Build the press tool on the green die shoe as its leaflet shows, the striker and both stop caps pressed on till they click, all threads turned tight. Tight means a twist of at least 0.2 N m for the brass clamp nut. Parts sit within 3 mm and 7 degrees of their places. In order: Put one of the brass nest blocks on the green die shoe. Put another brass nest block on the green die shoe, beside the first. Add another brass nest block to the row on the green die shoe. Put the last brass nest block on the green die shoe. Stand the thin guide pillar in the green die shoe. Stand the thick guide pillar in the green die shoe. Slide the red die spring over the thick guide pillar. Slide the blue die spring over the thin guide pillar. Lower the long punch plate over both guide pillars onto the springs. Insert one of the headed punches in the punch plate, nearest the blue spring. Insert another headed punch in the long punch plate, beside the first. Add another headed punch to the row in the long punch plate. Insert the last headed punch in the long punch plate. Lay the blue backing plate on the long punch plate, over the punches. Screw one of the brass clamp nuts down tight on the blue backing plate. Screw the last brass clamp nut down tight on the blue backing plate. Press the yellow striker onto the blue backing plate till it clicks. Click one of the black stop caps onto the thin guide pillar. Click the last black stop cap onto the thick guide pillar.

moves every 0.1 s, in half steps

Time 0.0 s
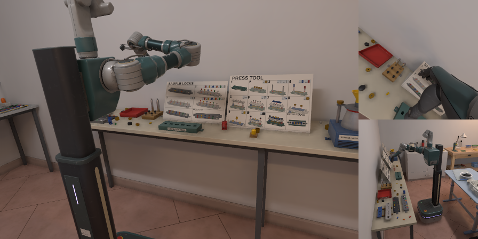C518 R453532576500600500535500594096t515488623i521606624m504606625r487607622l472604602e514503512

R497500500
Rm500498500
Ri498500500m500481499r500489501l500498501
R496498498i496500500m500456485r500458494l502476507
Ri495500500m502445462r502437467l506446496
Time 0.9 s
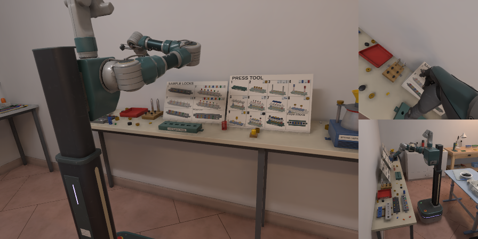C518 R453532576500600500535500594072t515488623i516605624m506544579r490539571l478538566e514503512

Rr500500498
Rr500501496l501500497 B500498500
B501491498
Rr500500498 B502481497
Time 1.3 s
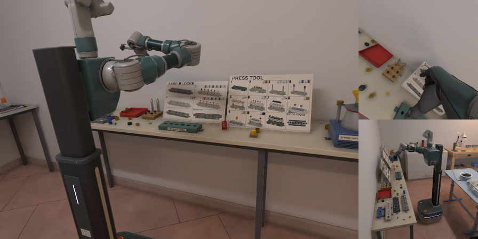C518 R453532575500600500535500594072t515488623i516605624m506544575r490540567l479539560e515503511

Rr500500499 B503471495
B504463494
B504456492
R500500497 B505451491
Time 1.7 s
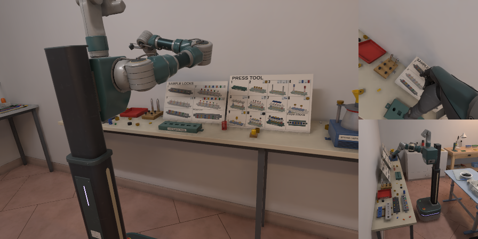C518 R469532571500600500537500593072t515488623i516605624m506544575r490540566l479539560e530504506

B505447491
B505444491
B505443491
B505444490
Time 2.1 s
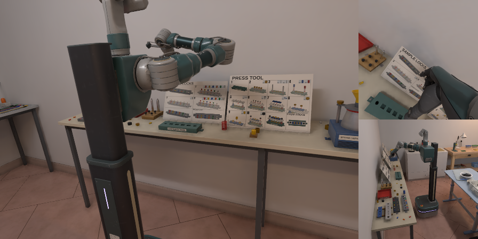C518 R494532563499600500539500592072t515488623i516605624m506544575r490540566l479539560e553504497

B505447491
B505452492
B504458493
B503465494
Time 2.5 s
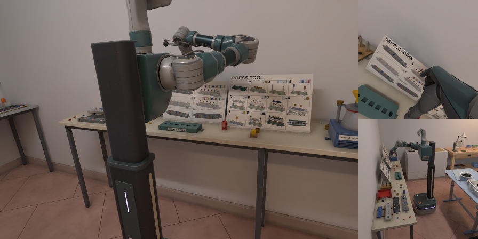C518 R516532556499600500541500591072t515488623i516605624m506544575r490540566l479539560e573503488

B502474495
B502483497
B501492499
hold
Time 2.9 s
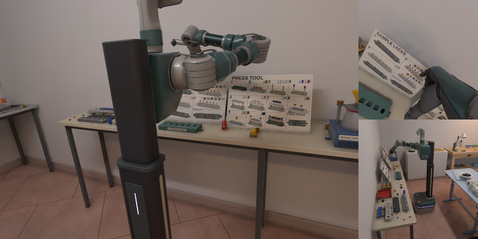C518 R525532553499600500542500591072t515488623i516605624m506544575r490540566l479539560e581503485

hold
hold
hold
hold
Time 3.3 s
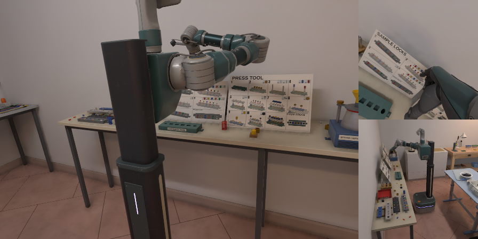C518 R524532553500600500542500591072t515488623i516605624m506544575r490540566l479539560e581504484

hold
hold
hold
R512500486500504500500t500505501i500496501
R531500471500510500500t500510501i500490501
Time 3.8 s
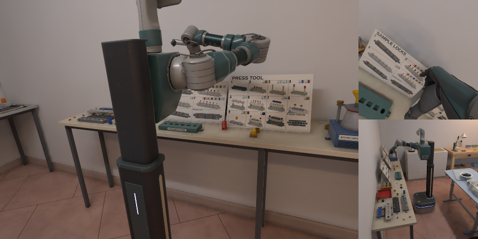C518 R525532552500600500543500590070t515489623i516604624m506544575r490540566l479539560e582504484

R559500452500516500500t500512501i500489501
R578502437500520500500t500513500i500487500
R592502423500524500500t500512500i500487500
R600502417499528498500t500513500i500487500
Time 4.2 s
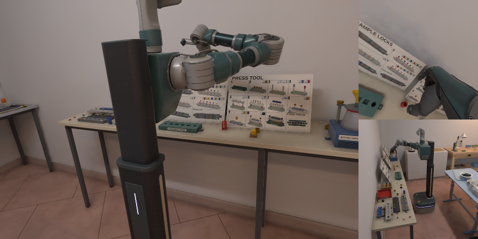C518 R540533541499600500554500584046t515505624i516588625m506543575r490540566l479539560e591505470

R603502414499528498500t500514500i500487500
R605502413499530498500t500507500i500493500
R605502413499530498500t500508499i500492499m500500499r500500499l500500499
R605502413499530498500t500499500i500499500r500501500l500500499
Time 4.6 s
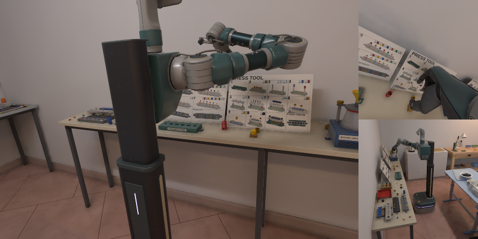C518 R562533523500600500570500571028t515517624i516576625m506543574r490540566l479539560e600508448

R604502416500532500500t500502500i500497500l501500500
R603502414500532500500t500502500i500497500l500500501
R603502414499532498500t501516497i501485497m500500498r500500498l500500498
R605502413499532498500t500501500i500501500m500500501r500499500l499500500
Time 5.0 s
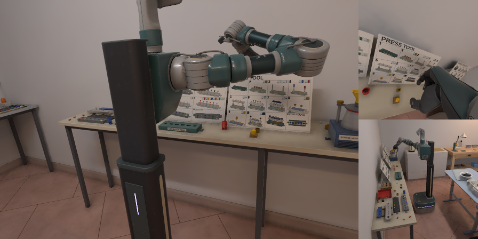C518 R584534506499600501584500554020t515522624i516570624m506543573r490541566l479539559e602511424

R606502415499532498500t500509499i500493499m500500499r500500499l500500499
R605502413499532498500t499494502i499507502m500500502r500500501l501500501
R603502414499530498500m500500501l501500501
R603502414499530498500
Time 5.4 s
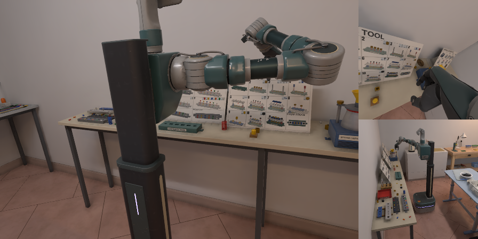C518 R606535489500600500594500534019t515523624i515571625m506543574r490540566l479539559e599514404

R605502413499530498500
R605502413499528498500
R603502414499526498500
R602502416500526497500e479506453
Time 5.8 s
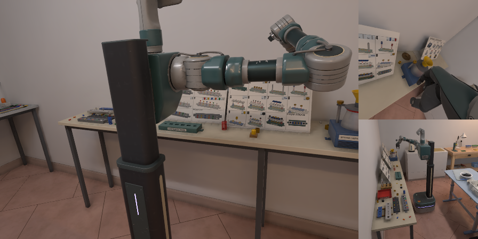C518 R627535472500600500599500515022t515521625i515573626m506543574r490540566l479539560e593515390

R595502421499522498500e482508464
R586500428500518500500e486506473
R569500442500514500500e488502481
R554500453500510497500e492502486
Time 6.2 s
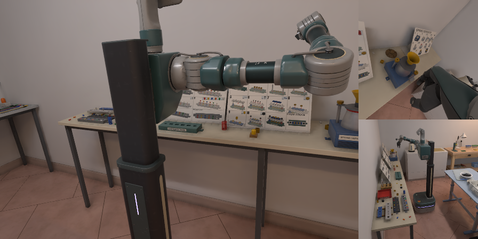C518 R646536458499600500600501502022t515521625i515573626m506543574r490540566l479539560e590516385

R538500468
R526500478
R511498489
hold
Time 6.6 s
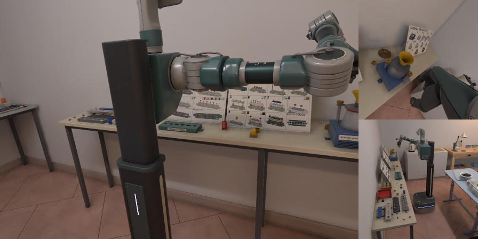C518 R652536453500600500600500500022t515521625i515573626m506543574r490540566l479539560e589516383

R496498501
hold
hold
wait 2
R494498499
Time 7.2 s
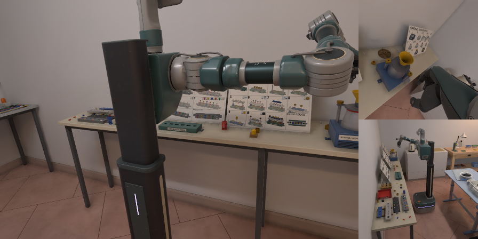C518 R652536453500600500600500500022t515521625i515573626m506543574r490540566l479539560e589516383

hold
hold
R496498501
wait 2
R486502511500494500500
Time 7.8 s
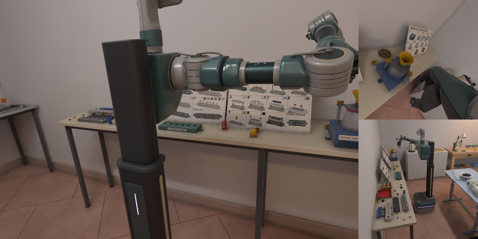C518 R652536453500600500600500500022t515521625i515573626m506543574r490540566l479539560e589516383

R474506525500486500500
R457514549500476500500
R443520567500468500500
R428528584500462500500
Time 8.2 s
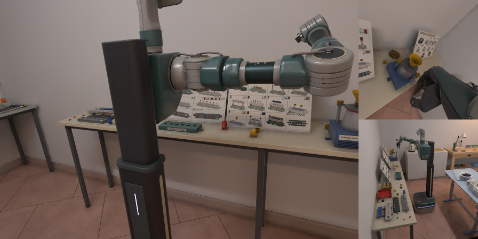C518 R644539461500600500599500515022t515521625i515573626m506543574r490540566l479539560e590516384

R422534589500456500500
R419540591501452502500
R422544591501450502500
R423550590501450502500
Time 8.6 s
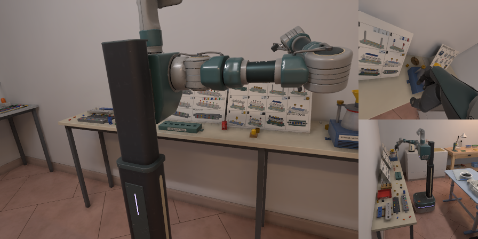C518 R629547480500600500589500545022t515521625i515573626m506543574r490540566l479539560e592516388

R422554589500450500500
R422558586500452500500
R426564583501452502500
R430572580501454502500
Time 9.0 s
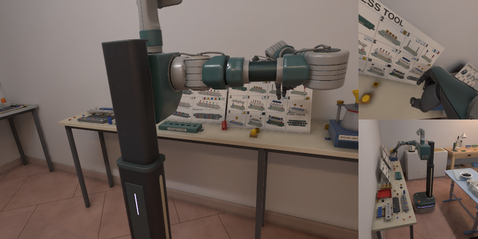C518 R614559497500600499569500573022t515521625i515573626m506543574r490540566l479539560e596517397

R435580573503456500500
R442588565502458499500e518510549
R447594556500462500500e517512551
R460594544500472500500e513512546
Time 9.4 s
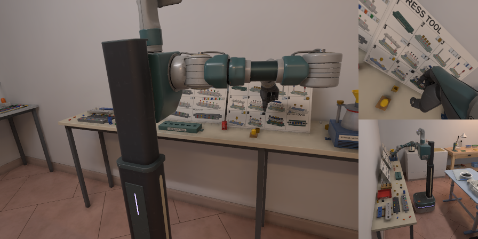C518 R602576511500600499545501590022t515521625i515573626m506543574r490540566l479539560e600519407

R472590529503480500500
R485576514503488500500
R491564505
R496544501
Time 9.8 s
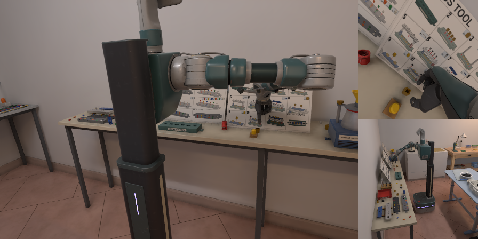C518 R598592516500600500535500594022t515521625i515573626m506543574r490540566l479539560e601522413

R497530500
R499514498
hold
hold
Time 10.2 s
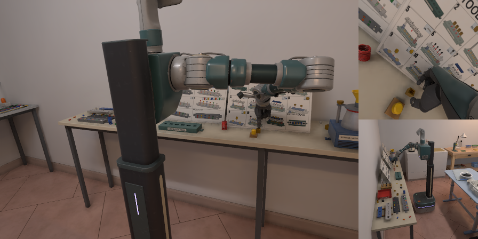C518 R598597516500600500536500593022t515521625i515573626m506543574r490540566l479539560e601523414

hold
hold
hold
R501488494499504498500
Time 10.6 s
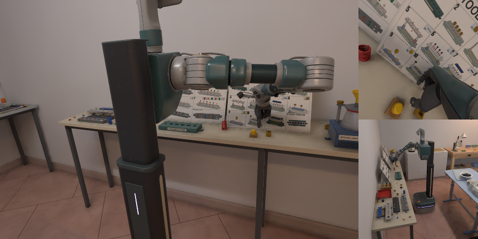C518 R598597516500600500536500593022t515521625i515573626m506543574r490540566l479539560e601523414

R507480487499510498500
R518482471500520500500
R527492456500528500500
R529502452500528500500
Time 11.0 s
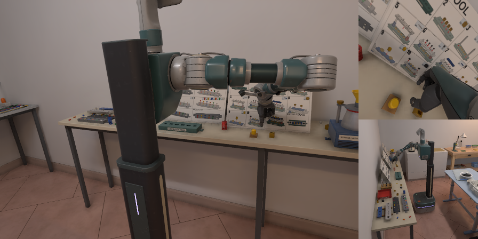C518 R601594512500600500544500590022t515521625i515573626m506543574r490540566l479539560e600522409

R525510460502522499500
R514516476500514500500
R503518488
R499510496499502498500
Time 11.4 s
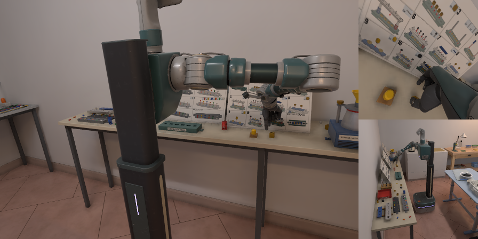C518 R606597505500600500556500583022t515521625i515573626m506543574r490540566l479539560e599522406

hold
hold
R488488497500494500500
R475480494500488500500
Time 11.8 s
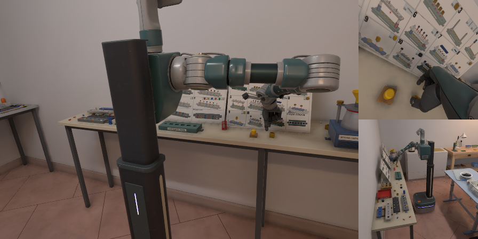C518 R605597505500600500556500583022t515521625i515573626m506543574r490540566l479539560e599521406

R456482489500478500500
R443496486500474500500
R453510486500480500500
R473518491500490500500
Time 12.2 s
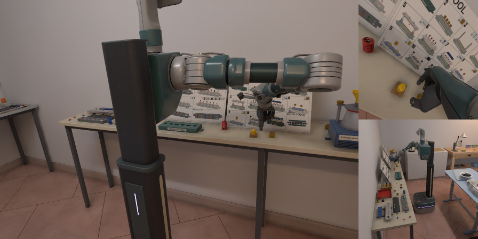C518 R596595502501600500543500590022t515521625i515573626m506543574r490540566l479539560e598520402

R488514497
hold
hold
hold
R505488496500502500500
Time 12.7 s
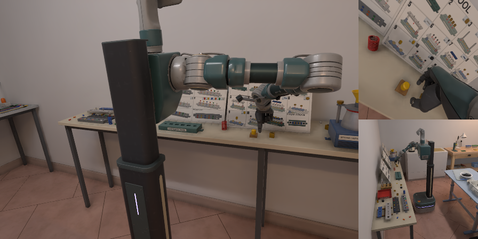C518 R595597502500600500542500591022t515521625i515573626m506543574r490540566l479539560e598521402

R515480496500506500500
R537480492500516500500
R554488488500522500500
R557498486500522500500
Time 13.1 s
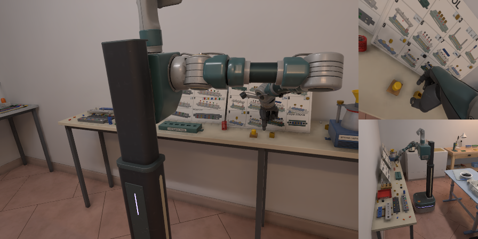C518 R602594501500600500550500587022t515521625i515573626m506543574r490540566l479539560e598520400

R549508487500518500500
R529514492502512499500
R513516497
R502510499
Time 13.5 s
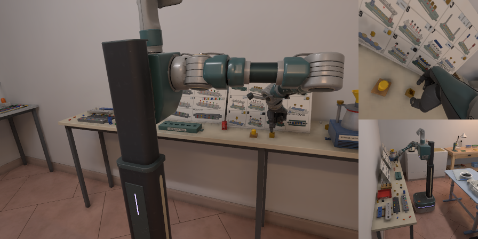C518 R609596499500600500557500582022t515521625i515573626m506543574r490540566l479539560e598520400

hold
hold
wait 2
R497506500t500507500i499494500
R497516500498496501500
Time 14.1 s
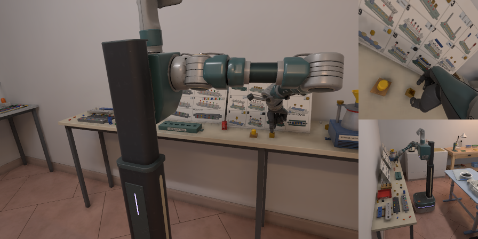C518 R610597499500600500557500582022t515521625i515573626m506543574r490540566l479539560e598520400

R496524498t500507500i500494500
R498526497500496500500t500506500i500493500
R497522500t500505500i501493500
R497514500t500505500i501493500
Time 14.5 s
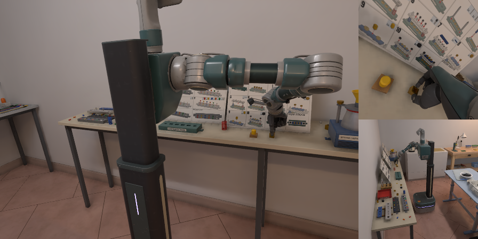C518 R610603499500600500555500583008t515530625i515563626m506543574r490540566l479539560e598521402

R497506500t500506500i501493500
R497502500t500503499i500496499
Rt501507497i501492497m500500498r500500498l500500499
Rt501512495i502488495m500500497r500500497l500500497
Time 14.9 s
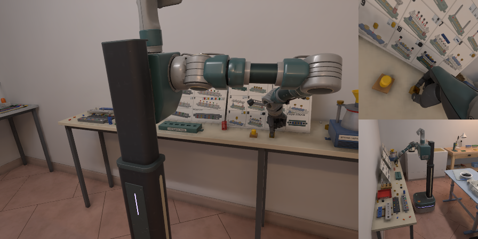C518 R609604499500600500555500583006t515532625i515561626m506543574r490540566l479539560e598521402

Rt501514496i502487496l501500497
Ri502488496m500500497r500500497
Rm500500497r500500497l501501497
Rt502513496m500500497
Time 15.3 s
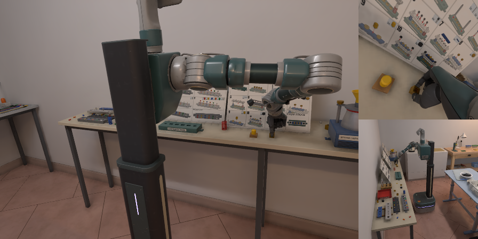C518 R609604499500600500555500583005t515532624i516560626m506544570r490540562l479539556e598521402

Rm500500497r500500497l500500498
R497490500m500500497r500500497l500500498
R497472500
R485454507m500500497r500501497l500501498
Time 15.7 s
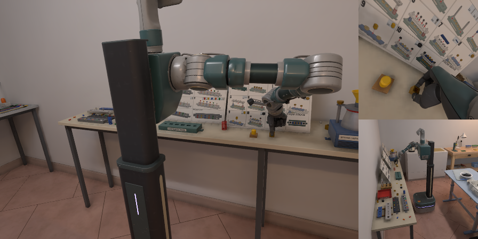C518 R610602499500600500555500583005t515533624i516560626m506544567r490540559l479540553e598521402

R459442516500498500500
R429442533500496500500m500500497l500501499
R403448545500496500500
R387460553500496500500m500501498r499501499l500501499e518506559
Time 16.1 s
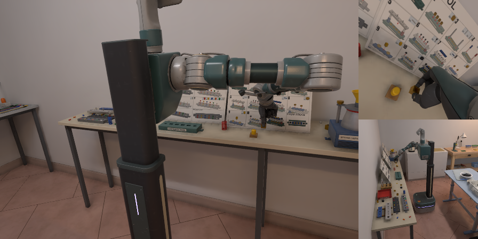C518 R597591505500600500554500584005t515533624i516560626m506544564r490541557l478541552e599521404

R381468555500496500500
R382472557500496500500
R379478556500496500500r500502499
R379480556500496500500
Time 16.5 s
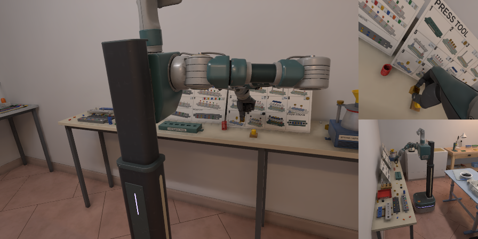C518 R574586516500600500551500586005t515533624i516560626m506545563r490542556l478542551e602524423

R378484555500496500500
R378488555500494500500e485516631
R376490556
R377490557500496500500
